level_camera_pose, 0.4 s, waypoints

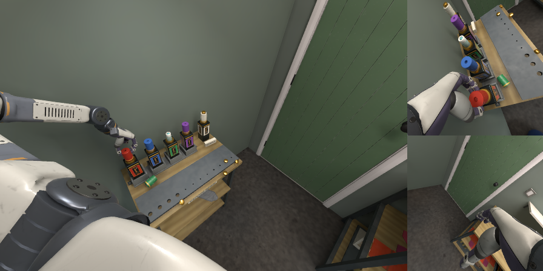R 587 373 -4, 0 100 0, 53 0 85, 96, tips 15 -12 123, 21 106 124, 4 106 125, -13 107 122, -28 104 102. L -369 532 441, -23 93 -29, -58 -37 -73, 35, tips 15 -22 124, 24 -72 125, 6 -72 126, -10 -42 56, -22 -42 51. Base. Head 32 44. Camera 765, 0 69 72, 100 0 0
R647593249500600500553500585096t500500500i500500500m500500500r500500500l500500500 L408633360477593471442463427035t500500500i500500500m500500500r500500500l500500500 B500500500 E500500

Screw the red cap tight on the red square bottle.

L408633360463593501407463503020t502470490i498515496m500516494l501501500
